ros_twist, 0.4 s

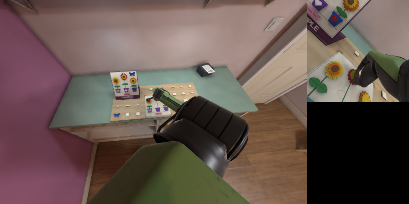R 431 -436 36, -4 -14 -99, 82 -57 4, 7, tips 15 31 124, 16 62 125, 7 44 68, -10 41 61. Base. Head -46 57. Camera 98 -51 756, 37 -39 -84, -72 -69 0

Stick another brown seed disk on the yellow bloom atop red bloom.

twist: {linear: {x: 0.001, y: 0.001, z: -0.002}, angular: {x: 0.00, y: 0.00, z: 0.00}}
gripper: {position: 0.004}
thumb: {thumb_x: 0.000, thumb_y: -0.003, thumb_z: 0.002}
index: {index_x: -0.001, index_y: 0.004, index_z: 0.002}
middle: {middle_x: 0.000, middle_y: 0.000, middle_z: 0.000}
ring: {ring_x: 0.000, ring_y: 0.000, ring_z: 0.000}
cmd_vel: {linear: {x: 0.000, y: 0.000}, angular: {z: 0.000}}
head: {pan: 0.00, tilt: 0.00}
